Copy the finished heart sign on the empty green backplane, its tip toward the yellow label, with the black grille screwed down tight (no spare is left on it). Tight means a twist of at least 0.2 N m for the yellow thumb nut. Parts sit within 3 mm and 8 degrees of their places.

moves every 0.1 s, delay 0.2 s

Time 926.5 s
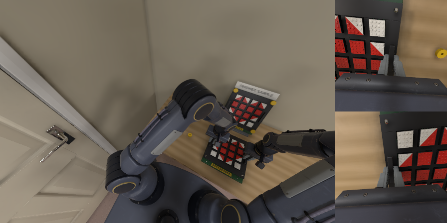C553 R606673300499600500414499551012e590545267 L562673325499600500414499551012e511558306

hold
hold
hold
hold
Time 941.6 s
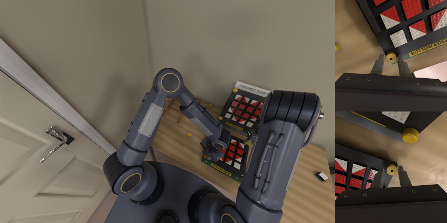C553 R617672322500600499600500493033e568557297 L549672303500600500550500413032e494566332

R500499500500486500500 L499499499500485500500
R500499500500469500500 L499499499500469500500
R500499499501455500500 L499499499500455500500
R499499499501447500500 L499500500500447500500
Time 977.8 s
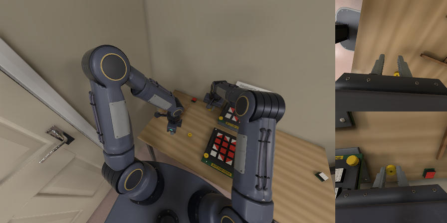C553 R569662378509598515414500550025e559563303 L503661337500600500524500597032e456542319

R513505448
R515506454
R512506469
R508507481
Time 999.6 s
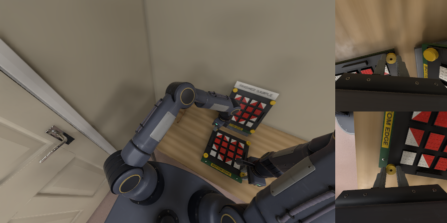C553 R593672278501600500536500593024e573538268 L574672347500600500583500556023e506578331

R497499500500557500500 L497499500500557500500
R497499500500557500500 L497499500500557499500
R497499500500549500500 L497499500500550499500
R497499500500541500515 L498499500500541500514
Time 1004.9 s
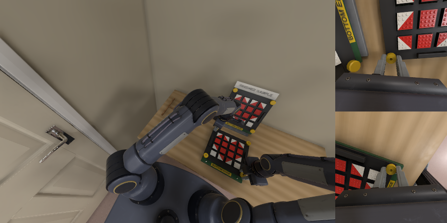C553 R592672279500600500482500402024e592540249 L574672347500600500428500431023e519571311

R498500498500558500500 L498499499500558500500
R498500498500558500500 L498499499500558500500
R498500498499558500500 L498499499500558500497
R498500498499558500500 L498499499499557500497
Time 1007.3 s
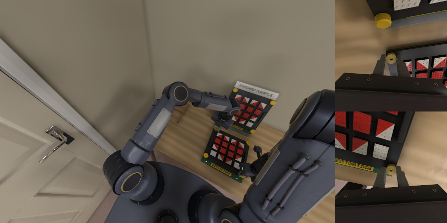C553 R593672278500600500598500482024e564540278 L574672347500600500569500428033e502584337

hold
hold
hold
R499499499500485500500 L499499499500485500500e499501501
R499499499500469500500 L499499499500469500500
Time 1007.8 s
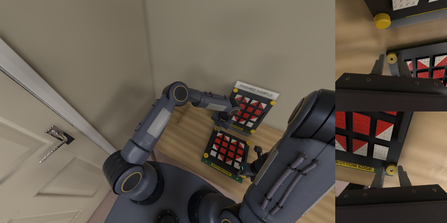C553 R592672278500600500598500480032e563540278 L574672347500600500569500427031e502584337

R499499499501454500500 L499499499500455500500
R499500500500446500500 L499499499500447500500
R499500500500444500500 L499499499500444500500
R499499500500444500500 L499499500500443500500
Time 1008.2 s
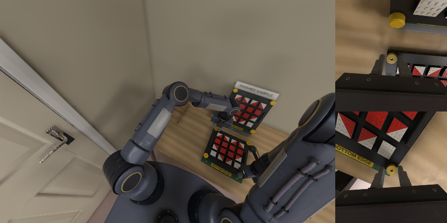C553 R592672278500600500598500519032e567539274 L574672347500600500591500458031e503583337

R499499499500443500500 L499499500500442501500
R499499499500441500500 L499499499500441501500
R499499499500442500500 L499499500500442500500
R499499500500442500500 L499499499500441500500
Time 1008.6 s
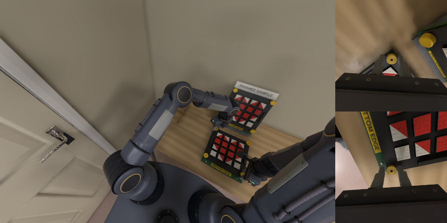C553 R592672278500600500554500584032e573538269 L574672347500600500593500537031e505579333

R499499500500442500500 L499499499500441501500
R499499500500443500500 L500499499500442501500
R499499499499444500500 L499499500500443500500
R499499499499443500500 L498499500500443500500e505496492
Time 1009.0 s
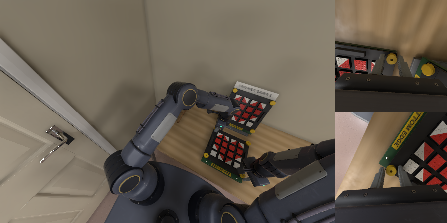C553 R592672278500600500473500596032e578538263 L574672347500600500535500594031e508576329

R499499500500442500500 L498499499500443500500
R499500500500442500500 L499499499500442500500
R499500499500443500500 L499499499500442501500
R499499499500442500500 L499499500500441501500
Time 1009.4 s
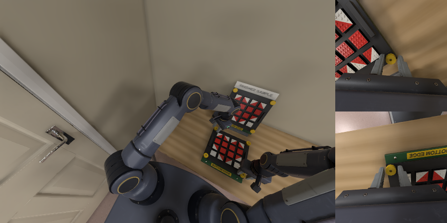C553 R592672278500600500411500546032e583538259 L574672347500600500456500590031e510574324

R499499499500442500500 L499499500500442500500
R498499499500442500500 L499499499500442500500
R498499500500444500500 L499499500500443500500
R499499500500443500500 L499499500500442500500
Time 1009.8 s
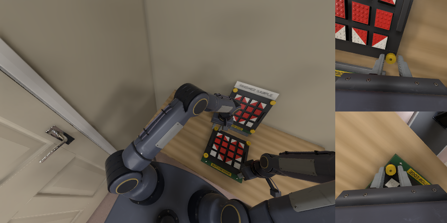C553 R592672278500600500406500465032e587539254 L574672347500600500404500527031e514572319

R499499500500442500500 L499499499500442500500
R499499499500442500500 L498500499500442500500
R499499499500443500500 L499500499500443500500
R499500500500445500500 L499499500500444500500
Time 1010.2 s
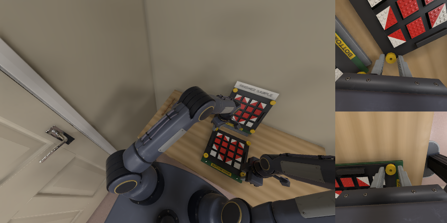C553 R592672278500600500461500408032e591540250 L574672347500600500415500448031e518571313

R499500500500451500500 L499499500500451500500
R499499499500460500489 L499499500500461500489
R498499499500477500500 L499499499500477500500
hold
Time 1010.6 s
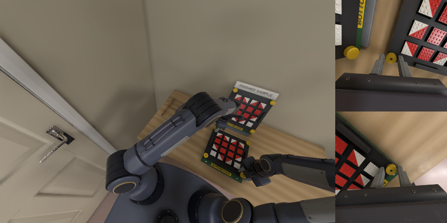C553 R592672279500600500537500407032e594542247 L574672347500600500477500403031e521571307

R499500500500499500500
R499499500500503500500 L498499499500503500500
R499499500500515500500 L499499499500515500496
R499499500500530500500 L498499499500530500500
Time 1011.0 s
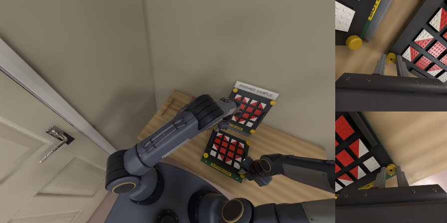C553 R592672278500600500556500417024e595542246 L574672347500600500497500400024e522572306

R499499500500544500500 L498499499500544500500
R499499500500553500500 L498499499500553500500
R499499499500556499500 L498499499500557500500
R499499499500557499500 L498499499500558500500
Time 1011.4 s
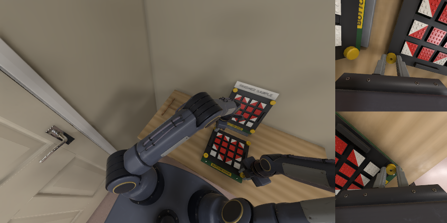C553 R592672278500600500521500402024e594541247 L574672347500600500460500408023e520571308

R499499499500557499500 L498499499500557500500
R499499499500559500500 L498499499499559500500
R499499498500558500500e489497513 L498499499499558500500
R498499498500558500500 L498499499500558499500
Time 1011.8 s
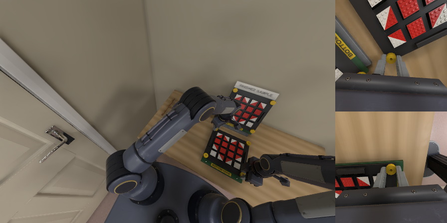C553 R592672279500600500443500418024e590540251 L574672347500600501406500466023e517571313

R498499498499558500500 L498499499500558499500
R498499498499559500500 L498499499500559500500
R498499498499558500500 L498499499499559500500
R498499498499558500500 L498499499499559500500
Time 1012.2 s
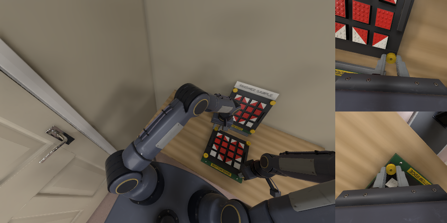C553 R592672279500600501401500486024e586539255 L574672347500600501411500546023e513572319

R497499498499557500500 L498499499500558500500
R497499498500558500500 L498499499500558500500
R497499498500558500500 L497499499500558499500
R497499498500559500500 L497499499500559499500e491510516
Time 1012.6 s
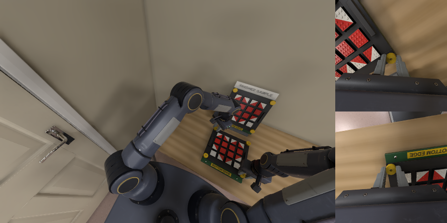C553 R593672279500600500423500563024e581538260 L574672347500600500474500597023e510574325

R497499498500558500500 L497499499500558500500
R497499498500557501500 L497499499500557500500
R497499499500557501500 L498499499500557500500
R497499499500557500500 L498499499500558500500
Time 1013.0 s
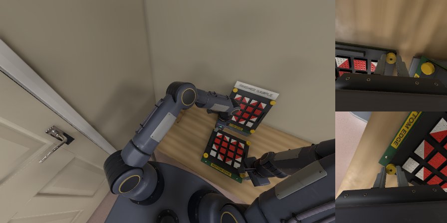C553 R593672278501600500495500600024e576538264 L574672347500600500554500584023e506577330

R497499499500558500500 L498499499500558500500
R497499499500557500500 L498499500500557500500
R497499500500559500500 L498499500500559500500
R497499500500557500500 L498498500500557500500
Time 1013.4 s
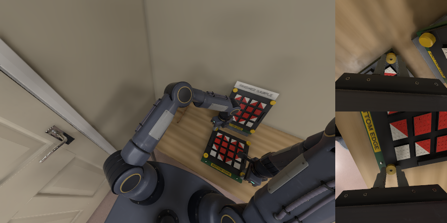C553 R593672278500600500569500572024e572538270 L574672347500600500598500518023e504580334

R497498500500549500500 L498498500500549499500
R498498500500539500515 L498498499500539499514
R498498500500522500508 L498498499500523500508
R498498500500509500500
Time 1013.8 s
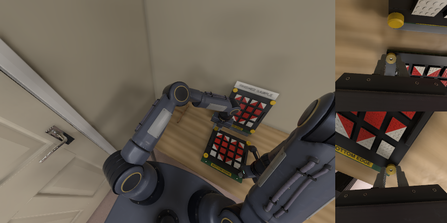C553 R592672278500600500600500501024e565540276 L574672347500600500582500443023e502584337

hold
L498498499499500500500
hold
hold
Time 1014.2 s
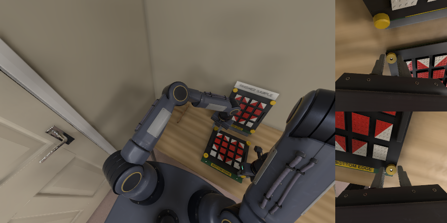C553 R592672278500600500598500480032e563540278 L574672347500600500569500427031e502584338

hold
hold
hold
R499500499500485500500 L499500500501485500500
R499500499500468500500 L499500500501468500500
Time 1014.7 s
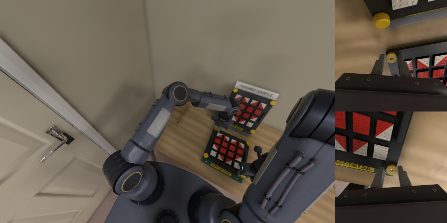C553 R592672278500600500598500480032e563541278 L574672347500600499568500427031e502585338

R499499499500453500500 L499499499500454500500
R499499499500447500500 L499498499500447500500e503496496
R499499500500444500500 L499498500500443500500
R499499500500441501500 L499499500500441500500
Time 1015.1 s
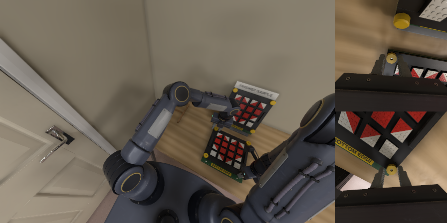C553 R592672278500600500596500528032e567539275 L574672347500600500594500466031e503583336

R499499500500442501500 L499499499500442500500
R499499499500441500500 L499499499500441501500
R499499499500443500500 L499499500500442501500
R499499500500443500500 L499499500500443500500
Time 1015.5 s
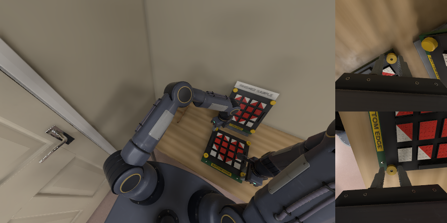C553 R592672278500600500543500591032e573538269 L574672347500600500588500548031e504579333

R499500500500442500500 L499499500500441500500
R499500499500442500500 L499499499500441500500
R499499499500442500500 L499499499500441500500
R499499500500442500500 L498499499500441501500
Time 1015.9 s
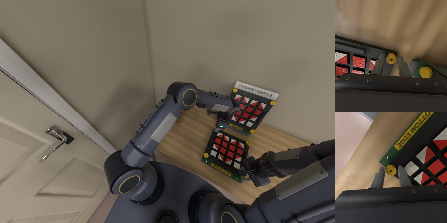C553 R592672278500600500463500593032e578538264 L574672347500600500524500597031e507576329

R499499500500442500500 L499499499500441500500
R499499499500441500500 L499499500500441500500
R499499499500441500500 L499499500500441500500
R498499499500443500500 L499499500500442500500
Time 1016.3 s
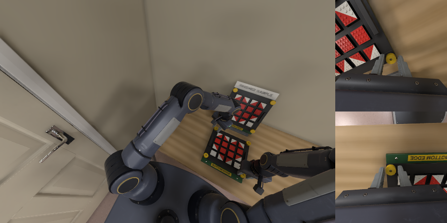C553 R592672278500600500406500534032e582538259 L574672347500600500444500583031e511573324

R499499500500443500500 L499500499500442500500
R499499500500442500500 L499499499500442500500
R499499500500442500500 L499499499500442500500
R499499499500444500500 L499499500500444500500
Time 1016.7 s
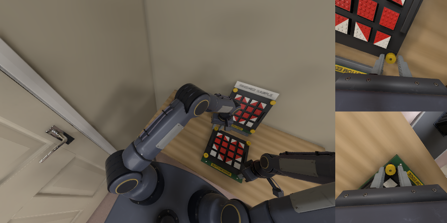C553 R592672278500600500411500453032e587539254 L574672347500600500401500513031e514571318

R499500499500449500500 L498500500499449500500
R499500500500460500487 L499499499500461500487
R498499500500477500500 L499499499500477500500
R498499499500492500500 L499499499500492500500
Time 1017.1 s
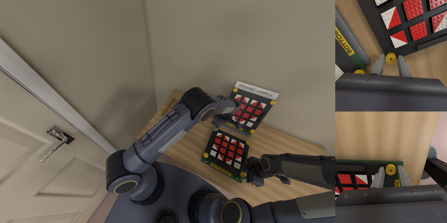C553 R592672278500600500468500405032e591540250 L574672347500600500419500442031e518571313

hold
hold
R499499499 L498499500500500500500
R499499499500503500494 L498499500500502500495
R499499499500515500500 L498499500500514500500
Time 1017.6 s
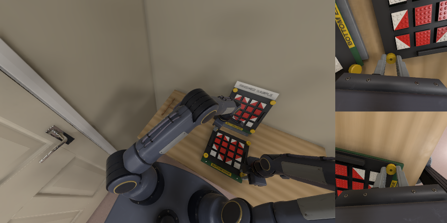C553 R592672279500600500481500402024e592541249 L574672347500600500427500432023e519571311

R499499499500529500500 L498499500500529500500
R499499499500543500500 L498499500500543500500e491501514
R499499499500551500500 L498499500500551500500
R499499499499554500500 L498499500500554499500
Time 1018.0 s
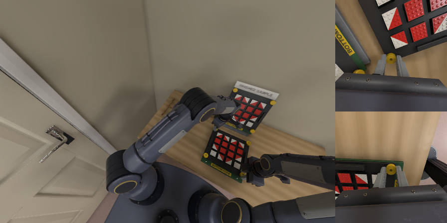C553 R592672279500600500455500411023e591540250 L574672347500600500411500454023e518571312

R498499498499557500500 L498499500500557499500
R498499498499556500500 L498499500500556499500
R498499498499556500500 L498499500500555499500
R498499498499555500500 L498499500500555499500
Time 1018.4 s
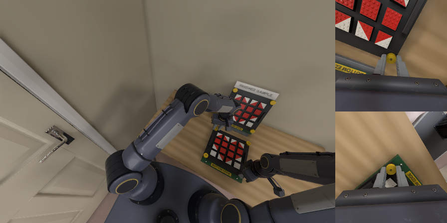C553 R592672279500600501405500468023e588539253 L574672347500600500404500529023e514572318

R498499498499557500500 L498499500500557499500
R498499498499556500500 L498499500500556499500
R497499498499555500500 L498499500500555500500
R497499498499555500500 L499499499500555500500
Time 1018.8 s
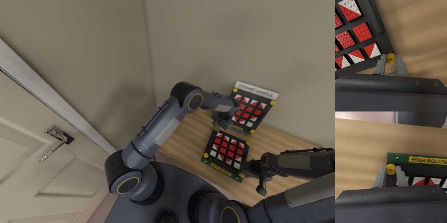C553 R593672279500600501411500545023e584538258 L574672347500600500454500589023e510573324

R497499498499556500500 L499499499500555499500
R497499498500556500500 L499499499500555499500
R497499498500557500500 L498499499500556499500
R497499499500556500500 L498499499500556499500
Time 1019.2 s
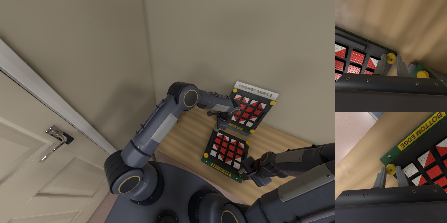C553 R593672278500600500468500595023e579538262 L574672347500600500530500596023e508576328

R497499499500555500500 L498499499500555499500
R497499499500549500500 L498499499500548500500
R497499499500540500500 L498499499500539500500
R497499499500532500500 L498499499500531499500
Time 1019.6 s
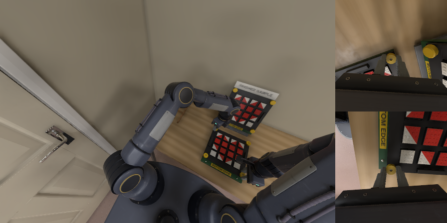C553 R593672278500600500543500590023e574538267 L574672347500600500588500547023e505579332

R497499499500525501500 L498499499500524499500
R498499499500516501500 L498499499500514500500
R498499499500507500504
hold
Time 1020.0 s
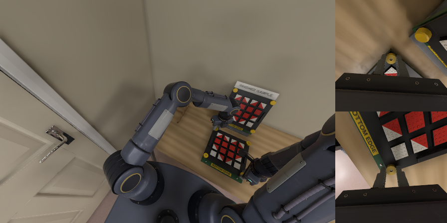C553 R592672278500600500575500566025e572538270 L574672347500600500600500509023e504580334

L498499498500501500500
hold
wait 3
R498499499500513500500
R498499498500525500500
